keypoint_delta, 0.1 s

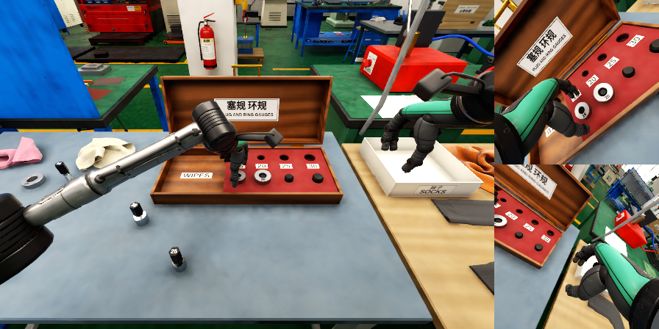R 296 265 332, 0 100 0, 1 0 100, 50, tips 15 15 124, 24 79 125, 7 80 125, -10 40 66, -21 39 59. L -23 384 415, 0 100 0, -17 0 -98, 68, tips 15 -5 125, 24 -89 126, 7 -89 126, -10 -40 66, -21 -39 59. Base. Head 0 33. Camera 449, 0 66 75, 100 0 0

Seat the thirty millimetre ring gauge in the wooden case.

R495499499501501496501501505t500500500i500500500m500500500r500500500l500500500 L500474501498500488502501510t500506500i500495500m500494500r500500500l500500500 B500500500 E500500
